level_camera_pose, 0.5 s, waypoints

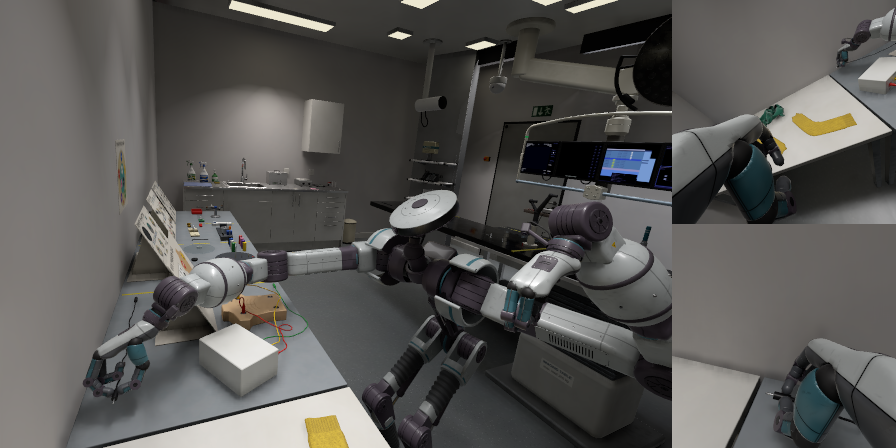R -460 601 670, 12 90 -42, -93 -4 -36, 0, tips 25 43 133, 27 69 135, 9 55 83. L 406 329 624, 0 100 0, 80 0 60, 9, tips 24 -37 133, 26 -79 135, 8 -54 93. Base. Camera 663, 2 22 97, 100 -9 0
R385650418512590458407496464000t500500500i500500500m500500500 L601582406500600500580500560009t500500500i500500500m500500500 B500500500

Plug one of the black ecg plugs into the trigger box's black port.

R390620416498588452410478464000t501507497i501494497m500501496 L602582406
